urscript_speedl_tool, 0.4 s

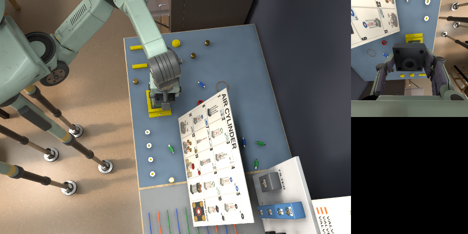R -15 882 388, 0 99 15, -100 0 -5, 65. Base. Camera 1938, 2 95 33, 100 -2 0

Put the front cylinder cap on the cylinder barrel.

speedl(in_tool([0.000, 0.000, 0.000, 0.00, 0.00, 0.00]), a=5)
rq_move(150)
set_base([-0.052, 0.040, 0.210])
